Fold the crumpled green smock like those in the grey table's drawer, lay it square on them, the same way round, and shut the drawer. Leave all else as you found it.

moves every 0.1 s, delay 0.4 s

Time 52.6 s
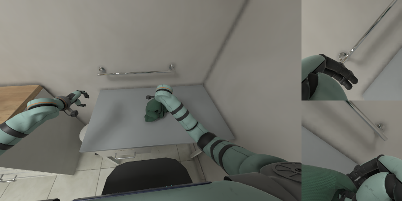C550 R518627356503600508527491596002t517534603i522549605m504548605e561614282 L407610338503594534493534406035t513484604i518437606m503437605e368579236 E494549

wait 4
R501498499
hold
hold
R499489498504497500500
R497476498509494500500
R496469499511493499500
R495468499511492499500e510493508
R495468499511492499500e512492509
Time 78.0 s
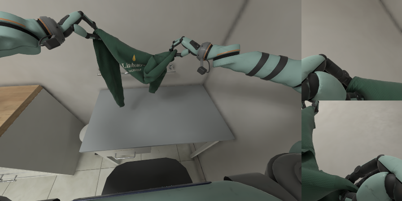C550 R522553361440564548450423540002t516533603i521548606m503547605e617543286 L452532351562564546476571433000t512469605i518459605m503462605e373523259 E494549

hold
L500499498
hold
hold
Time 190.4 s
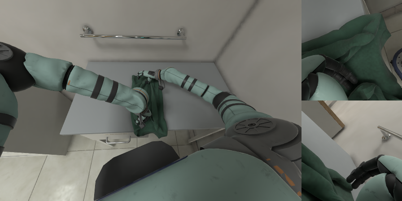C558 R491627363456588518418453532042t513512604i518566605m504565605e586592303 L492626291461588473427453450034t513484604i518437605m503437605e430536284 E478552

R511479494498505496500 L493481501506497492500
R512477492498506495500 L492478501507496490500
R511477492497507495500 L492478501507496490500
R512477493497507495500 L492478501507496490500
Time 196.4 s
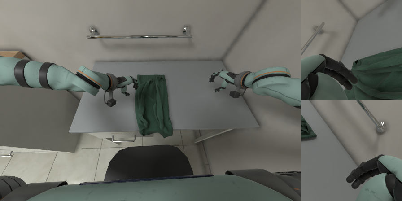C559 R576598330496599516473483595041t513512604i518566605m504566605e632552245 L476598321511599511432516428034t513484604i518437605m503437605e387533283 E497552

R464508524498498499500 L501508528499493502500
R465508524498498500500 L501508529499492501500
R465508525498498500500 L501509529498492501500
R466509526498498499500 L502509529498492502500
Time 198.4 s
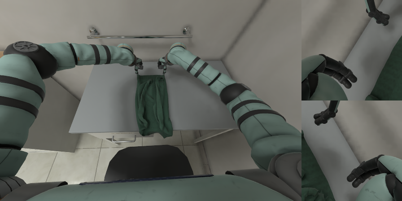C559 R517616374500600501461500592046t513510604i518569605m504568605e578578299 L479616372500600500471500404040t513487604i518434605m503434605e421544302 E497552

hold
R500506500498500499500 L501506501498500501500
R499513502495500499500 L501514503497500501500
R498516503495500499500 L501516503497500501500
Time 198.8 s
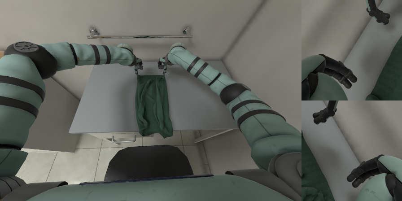C559 R517616374500600500461500592046t513510604i518569605m504568605e578578299 L479616372500600500471500404040t513487604i518434605m503434605e422544302 E497552

R497516502495500498500 L500516503496500501500
R498515501495500498500 L500515503496500501500
R498514501496500498500 L500515502497500502500
R499510500 L500511500
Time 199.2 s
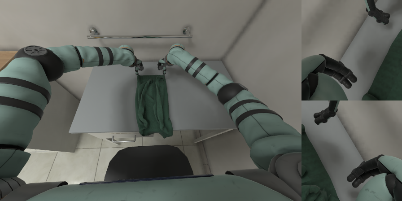C559 R517621375501600496461505592046t513510604i518569605m504568605e576579300 L479621373499600497471497404040t513487604i518434605m503434605e424547302 E497552

R500506499 L500506499
R500504498500500500500 L500504499
R500504498 L500504498
R500504499 L500504498
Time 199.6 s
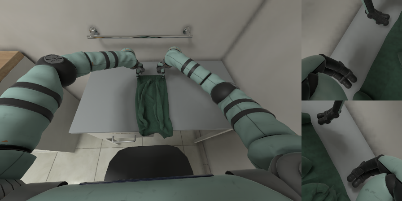C559 R516628376504599489461512591046t513510604i518569605m504568605e570579301 L479628375497600491471491405040t513487604i518434605m503434605e430554303 E497552

R500504499 L500504498
hold
hold
Rm499501500
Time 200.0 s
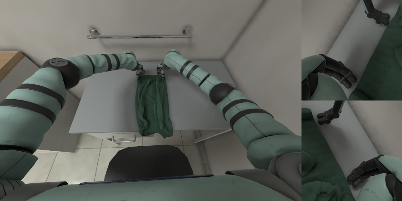C559 R516631376504599488461512591046t513510604i518569605m504568605e569580300 L479631375497600491471491405040t513487604i518434605m503434605e431556303 E497552

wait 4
L501498498t500501500
hold
hold
Rm500501500
hold
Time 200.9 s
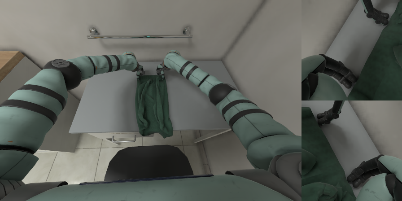C559 R516632376504599489461512591046t513510604i518568605m503569605e568581300 L479632375497600492471491405040t513487604i518434605m503434605e431557303 E497552

R500500498t500505500i500495500m500495500 L499499498t500495500i500505500m500505500
R500501497 L498500497500500499500
R501502496500500499500t500505500i500495500 L498500497t500495500m500505500
Rt500505500i500495500m500495500 L498500497t500495500i500504500m500505500
R501501497i500495500m500495500 L499500497i500504500m500505500
R501501497t500504500i500495500m500495500 L499500497t500496500m500505500
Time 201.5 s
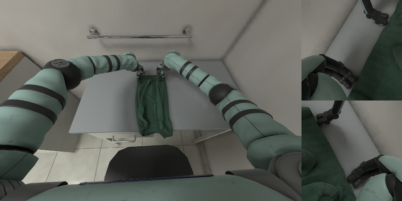C559 R516632376504599489461512591043t513511604i518567605m503567605e568581300 L480632375497600492471491405037t513486604i518437605m503437605e431557303 E497552

R500501497t500504500i500495500m500495500 L499500497t500495500i500504500m500505500e501498501
R500501496t500504500i500495500m500495500 L500500497t500495500m500505500
R501501496t501505500i500495500m500495500 L500500497t500495500i500503500m500505500
R501501497i500495500m500495500 L499500497t500494500i500504500m500505500
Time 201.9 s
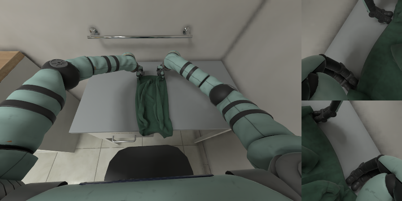C559 R517632375505599489461512591034t512515604i518562605m503561605e569581300 L479632374498600491471491405027t513482605i518441605m503443605e430557303 E497552

R500501497t501504500i500495500m500495500 L499500497t501494500m500505500
R500501496t501505500i500495500m500495500 L499500497t501494500i500504501m500505500
Rt501505500i500495500m500495500 L500500497t501493500i500504501m500506500
R501501497t501505500i500495500m500495500 L500500497t500493500i500505500m500506500
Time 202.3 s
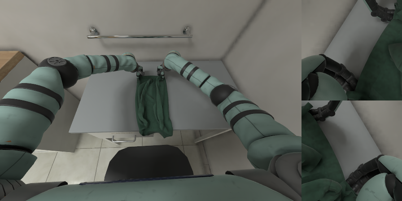C559 R517632374505599489462512591025t512518604i518557605m503555605e570581300 L479632373498600491471491405019t512478605i518445605m503448605e430555303 E497552

R501501497t501505500i500494500m500494500 Lt500493499i500507499m500506499
R500501497t501506500i500494500m500494500 L500501497t501492499i500507499m500506499
R500502497t501506500i500494500m500494500 Lt501496499i500507500m500507499
R501502496t501506500i500493499m500493499 Lt501497499i500507499
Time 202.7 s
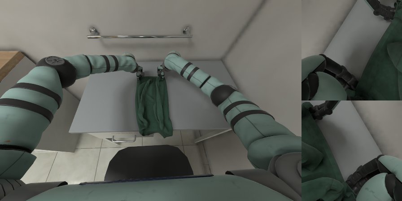C559 R517632373505599489461513591017t511521604i518551606m503550606e570582300 L479632372498600491471491405009t512473605i518449606m503454606e429555303 E497552

Rt502502499i500492498m501493499 L499501499i500508498m500502499
Rt502501500 Lt501494498i500504498m501503498
Rt502513496i499491497m501495497 Lt502483495i499509497m501506497
Rt503524492i498486494m501493495 Lt503473489i498515493m501510494
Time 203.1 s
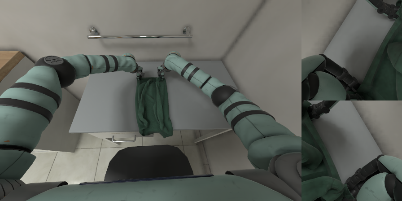C559 R517632373505599489461512591008t511524605i518546606m503544606e571582300 L479632372498600491471491405003t512472606i518454606m503457607e428554303 E497552

Rt504532486i497481490m501491493 Lt504467485i497520490m501513493
hold
Rt505529487m500490494
Rt505529487
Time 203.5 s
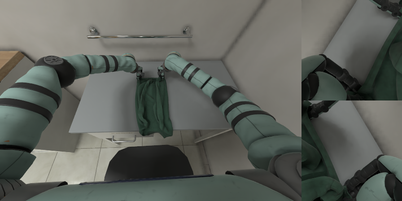C559 R517632372505599489461513591003t512525605i518542606m504540606e572582299 L479632372498600491471491405002t512472605i518456606m503458607e428554303 E497552

hold
Rt505529487m502489494
hold
R500498498 L499498499
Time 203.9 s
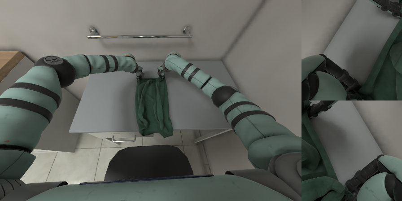C559 R517632372505599489462512591001t511528604i518542605m502541605e572582299 L479632372498600491471491405001t512471605i518457606m504458607e428554303 E497552

R500490498501500501500i497481490 L500490497
R501482497502500501500t505529487 L500481495
R501477496503500501500 L500477493
R501477495503500501500 L500477493501500500500
R500480494502499501500 L500480492502500500500
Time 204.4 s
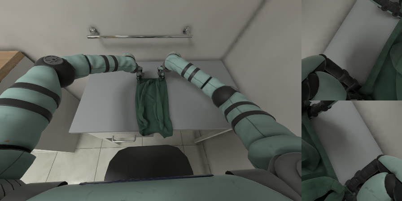C559 R517631372505599489462513591000t511528604i518542605m502540606e572582299 L479632371498600491471491405001t512471605i518457606m504458607e428554303 E497552

R501483493502499501500 L500482491502500499500
R500483492503500501500 L500484491502500499500
R501483491503500501500 L500484491503500499500
R501484491502500502500 L500484491
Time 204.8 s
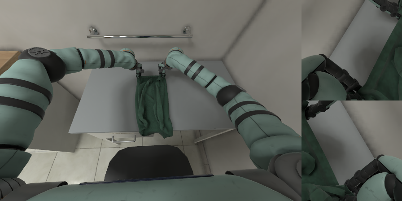C559 R517623370503600492461508592000t511528604i519542605m502541606e576580298 L479623369498600492471492405001t512471605i518457606m504458607e424547302 E497552

R501484491502500501500 L500483491502500499500e495487498
R500483491502500501500 L500483491503500499500
R500483491502500501500 L500484490503500500500
R501485489503500501500t505529487 L500485488502500499500
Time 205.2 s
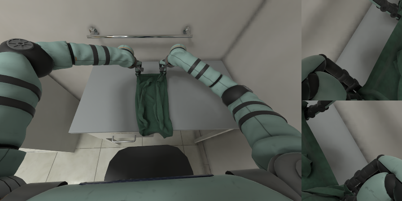C559 R517616368502600496461504592000t511528604i519542605m502541606e580579298 L479616366499600496471496404001t512471605i518457606m504458607e420542301 E497552

R501486487503500501500 L500486487502500499500
R501486487502500501500i497480490 L501486487503500499500
R500486487502500501500 L500486487503500499500
R501486486502500501500t505529487m503488494 L500487486502500499500
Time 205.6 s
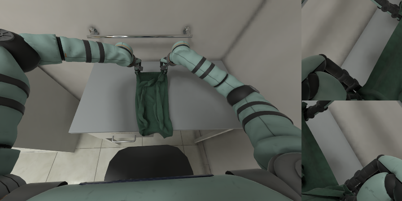C559 R518609364500600500461500592000t511528604i519542605m502541606e584578297 L480609362500600501471501404001t512471605i518457606m504458607e416536300 E497552

R501486486502500501500t505530487 L500487486502500500500
R501487487503500501500i498480489 L500486487502500500500
R500488489 L500488488502500499500
R500492493501500501500t505531486m503488493 L500493493
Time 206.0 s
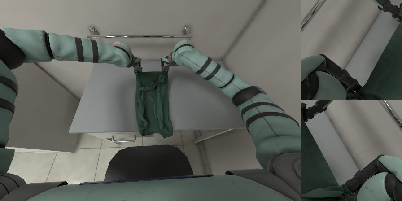C559 R518604359498600504461495592000t511528604i518542605m502541606e588577295 L480603357502600505471505404001t512471605i518457606m504458607e412532298 E497552

hold
L500499499
hold
hold
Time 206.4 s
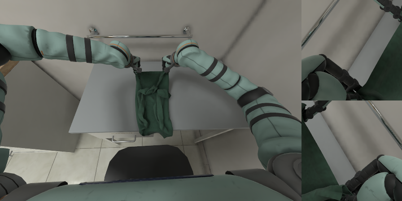C559 R518598354497600508461492592000t511529605i518542605m502541607e591576294 L480598352503600508471509405001t512471605i518457606m504458607e409529296 E497552

hold
hold
hold
hold
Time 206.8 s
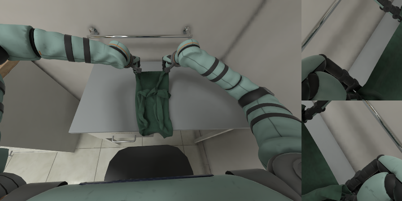C559 R518598354496600508461491592000t511529605i518542606m502541607e592576294 L480598352503600508471509405001t512471605i518457606m504458607e409529296 E497552

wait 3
R499505505498500499500 L500505506499500501500
R499512512497500498500 L500512512497501501500
R499515515497500498500 L499515514497501501500
R498515515497500499500 L499515515497500501500
R499514514497500499500 L499514514497500501500
R499513513497500498500 L499514513497500501500
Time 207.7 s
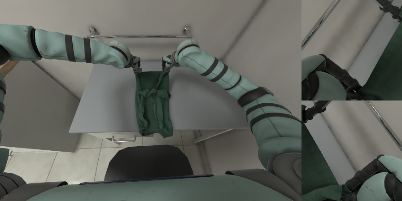C559 R518599355497600507461492592000t511529605i518542606m502541607e591577295 L480599353502600508471508405001t512471605i518457606m504458607e410530297 E497552

R499513511497500498500 L500514510497500501500
R499514508498500499500 L499513508498500501500
R499514507498500499500 L499513507498500501500
R500513507498500499500 L500514507498500501500e513510504
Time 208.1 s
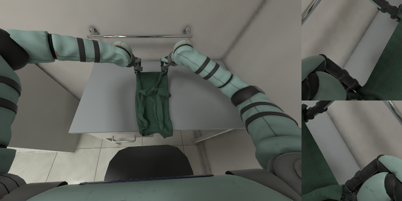C559 R518607361499600501461498592000t511529605i518542605m502541607e586578296 L480606360501600502470502405001t512471605i518457606m504458607e414534299 E497552

R500513506498500499500 L499514507498500501500
R499514506498501499500 L499513506498500501500
R500514507498501499500 L500514506497500501500
R499513507498500499500 L499514507497500501500
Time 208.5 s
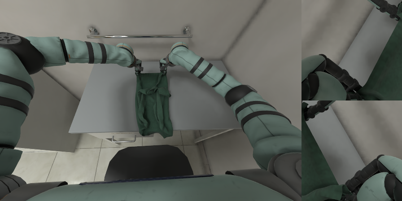C559 R517613366502600497461504592000t511529605i518542605m502541607e582579298 L480613364499600497470497405001t512471605i518458606m504458607e418539301 E497552

R499514506497500498500 L499515506498500501500
R499516504497500499500 L500515504498500501500
R500517504498500499500 L500516504497500501500
R500515503498500499500 L500515503497500501500
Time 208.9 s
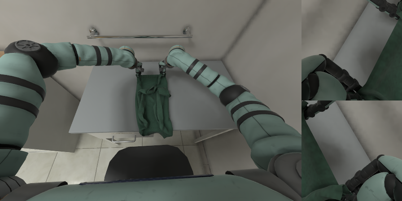C559 R517621370503600493461508592000t511529605i518542605m502541607e577580299 L480620368497600493470492405001t512471605i518458605m504458607e423544302 E497552

R500508501498500499500 L500509501
hold
hold
R500498499501500500500 L499498498
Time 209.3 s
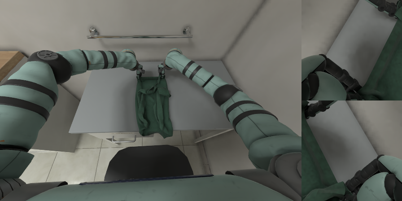C559 R517629372505599488461513591000t511529605i518542605m502541607e572581299 L479628371496599488470487405001t512471605i518458605m504458607e428551303 E497552

hold
hold
hold
Rt505526489i498484492m502491494 L499498498500499499500t504472488i498514493m500509494
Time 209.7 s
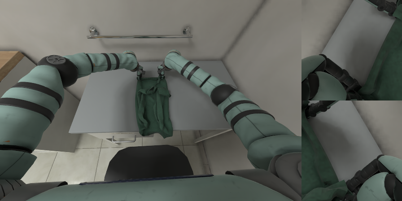C559 R517631373506599486461515591000t511529605i518542605m502541607e570581300 L479631371495599487470486406001t512471605i518458605m504458607e430554303 E497552

R501498498t503509496i500501499m501505498 Lt502490496i499498500m499495499
Rt502491500i500516500m500517499 Lt501508499i500484500m500485499
Rt502485500i499520500m501519500 Lt501515499i500481499m502480499
R500498499t501482501i499519499m502515499 Lt501519500i500481499m502483499
R500497499t500490500i500511499m501510499 L500498499t500511500i500489499
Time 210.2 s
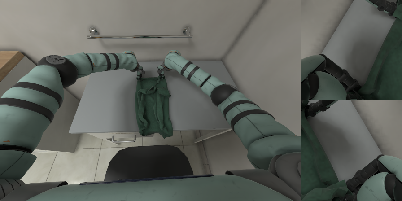C559 R517631373506599487461514591000t511529605i518542605m502541607e570581300 L479631371496599487471486405001t512471605i518458605m503458607e430554303 E497552

R499495500t500497500i500504500m501505500 L500495500t500504500i500496500
R499492502 L500493501m500499500
R500491502i500499500 L499492502t500499500i500501500
R500491502i500499500 L500491502i500501500
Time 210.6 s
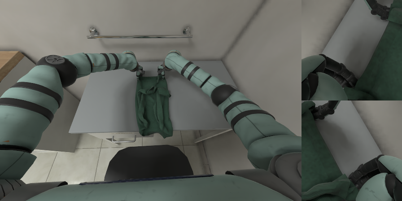C559 R517631373506599487461514591029t513518605i517560606m503559606e571581300 L479631371496599487471486405029t513482604i518440605m503440605e430554303 E497552

R500491502 L500491502
R499491502 L499491502
R500488500501500501500 L499488500502500500500
R500485498503500501500 L500484498503500499500
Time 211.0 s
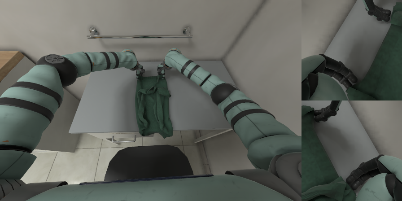C559 R517629374506599487461514591037t513515604i518564605m504564606e570580300 L479629372496599487471486405037t513486604i518436605m504436605e430553303 E497552

R500484497504500501500 L500483497504500499500
R500483497504500502500 L499483497504500499500
R500483498503500502500 L499483497503500499500e495488500
R501484496503500501500 L499485496503500499500
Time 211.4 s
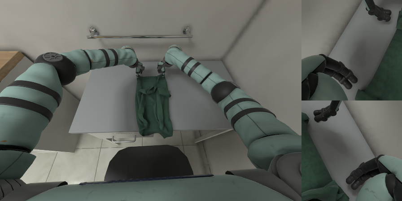C559 R517625375505599488461513591036t513515605i518564605m504564606e570578301 L479625373496599488471487405036t513485604i518436605m504436605e430551303 E497552

R507486489503498501500 L497486490504502499500
R514488481503496502500 L494487483503504498500
R516488477503496502500 L493487479503505498500
R517488476503496502500 L494488479503505499500
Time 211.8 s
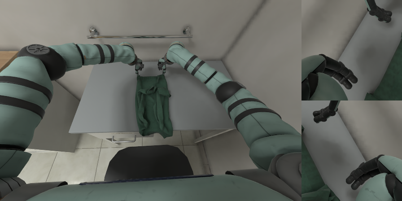C559 R517618375503600493461507592036t513515605i518564605m504564606e574577301 L479618373498600493471493405036t513485604i518436605m504436605e426545303 E497552

R517488476503495502500 L493489480503504499500
R516489477503495502500 L492490480503504498500
R516489478503495501500 L492489480503505498500
R516489477502495501500 L492489480503505499500
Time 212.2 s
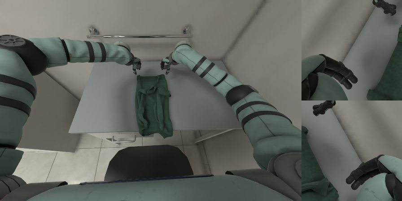C559 R522613368501600499457502590036t513515605i518564605m504564606e585579296 L477613367500600499466499406036t513485604i518436605m504436605e417539300 E497552

R516489477502496502500 L493489480503504499500
R515490479502496502500 L494490481502504499500
R510493487501497501500 L496494488501503499500
L498497496
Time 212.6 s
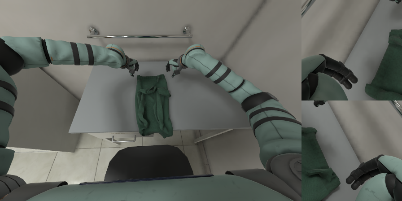C559 R529608359498600504451495587036t513515605i518564605m504564606e597579289 L474608359502600504460505409036t513485604i518436605m504436605e407536296 E497552

R500499500500500500500
hold
hold
hold
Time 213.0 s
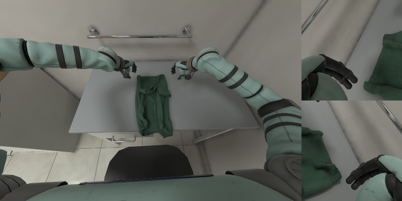C559 R535605351495600507446491584036t513515605i518564605m504564606e606577283 L471605353504600508455509411036t513485604i518436605m504436605e400535293 E497552

R500497498
R500497498
hold
hold
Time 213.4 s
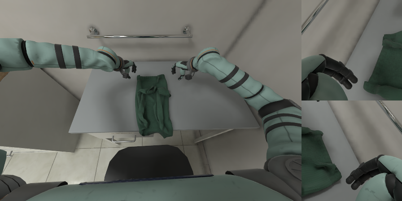C559 R535605351495600507446491584036t513515605i518564605m504564606e606577282 L471605352504600508455509411036t513485604i518436605m504436605e400535292 E497552

R500503493502494502500t500498500i500502500m500502500
R500506488504489505500
R501507487504487506500
R501508488504486506500
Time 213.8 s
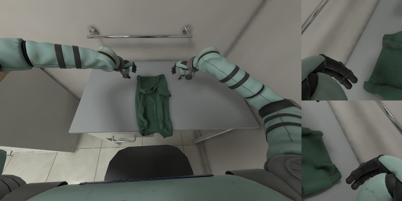C559 R536605351495600507446491584036t513515605i518564605m504564606e607577282 L471605353504600508455509411036t513485604i518436605m504436605e400535292 E497552

R501508488505487507500
R501508488505487507500
R500508488504487506500
R500508488504487506500
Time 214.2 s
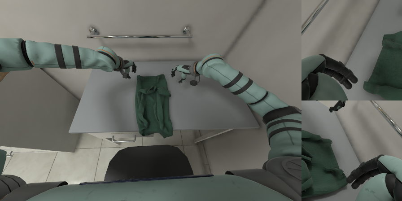C559 R535608347487599511434483573040t513513605i518565605m504565606e610580277 L471605353504600508455509411036t513485604i518436605m504436605e400535292 E497552

R500508487505486506500
R500508488505486506500
R501508488504487506500
R501508488504487506500
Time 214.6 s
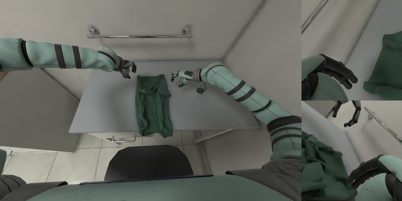C559 R535612342474596514423471557040t513513605i518566605m504566606e613583270 L471605353504600508455509411036t513485604i518436605m504436605e400535292 E497552

R500508488505486506500
R499508490505488505500
R496511494503493503500
R492514499
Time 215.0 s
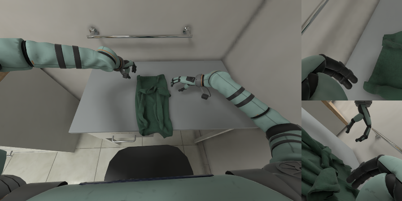C559 R536616337463592514416460538040t513513605i518566605m504566606e613588264 L471605353504600508455509411036t513485604i518436605m504436605e400535292 E497552

R491516501
R491515501
R493510500
R496505500
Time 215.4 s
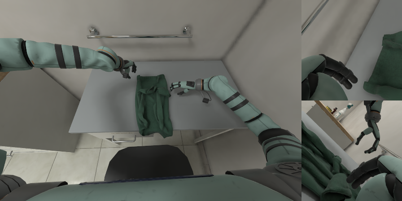C559 R534621334455588513415453523040t513513605i518566605m504566606e610594262 L471605353504600508455509411036t513485604i518436605m504436605e400535293 E497552

R497503500
R497503500
R498503500
R498503500
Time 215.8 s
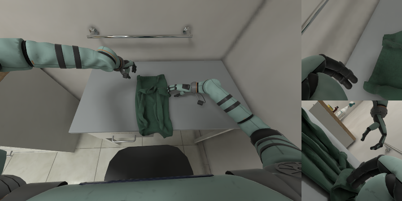C559 R531627334455588512415453523040t513513605i518566605m504566606e606598262 L471605353504600508455509411036t513485604i518436605m504436605e400535292 E497552

hold
R499500499
hold
hold
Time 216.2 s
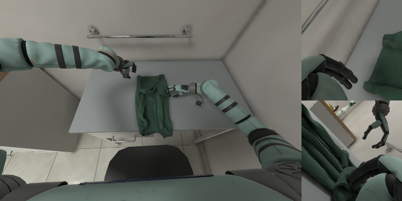C559 R530629335455588513415453523040t513513605i518566605m504566606e605599262 L471605353504600508455509411036t513485604i518436605m504436605e400535292 E497552

R498500499500499500500t500504500i500496500m500495500
R497500499t500505500i500495500m500494500
R497500499i500495500
R498499499500500501500t500504500i500495500m500494500
Rt500504500i500495500m500494500
Ri500495500m500494500
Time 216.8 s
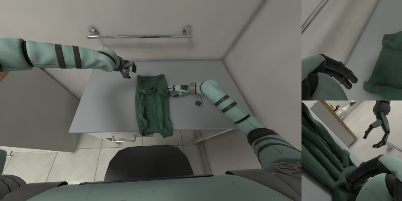C559 R530629335455589512415453523038t513514604i518565605m504565606e605599263 L471605353504600508455509411036t513485604i518436605m504436605e400535293 E497552

Rt500504500i500495500m500494500
Rt500504500i500495500m500494500
Rt500504500i500495500m500494500
Rt500504500i500494500m500494499
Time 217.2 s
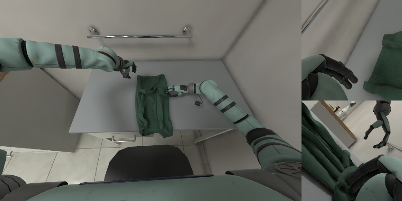C559 R529630335454588512415453523025t513520604i518558605m504557606e604599263 L471605353504600508455509411036t513485604i518436605m504436605e400535292 E497552

Rt500504500i500494500m500494499
Rt500504500i500494500m500494500
Rt500505500i500494500
Rt500505500i500494499m500495500
